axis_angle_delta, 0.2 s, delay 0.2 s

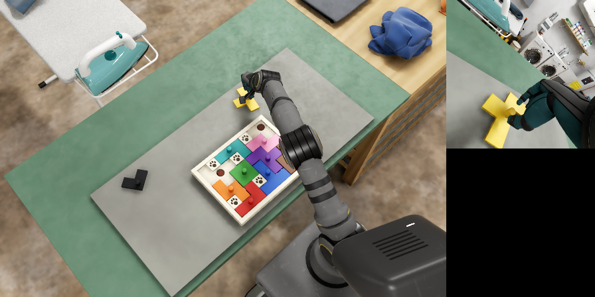R 627 -214 53, 1 0 -100, 94 -34 0, 15, tips 12 20 104, 13 58 106, 6 37 62. Base. Camera 4 401 1323, 36 -29 -89, -67 -75 -3

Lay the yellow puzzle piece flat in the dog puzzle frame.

position: -0.1 0.0 -1.6; gripper: 0.7; thumb: 0.0 0.5 0.0; index: 0.0 -0.6 0.0; middle: 0.0 0.0 0.0
base: 0.0 0.0 0.0
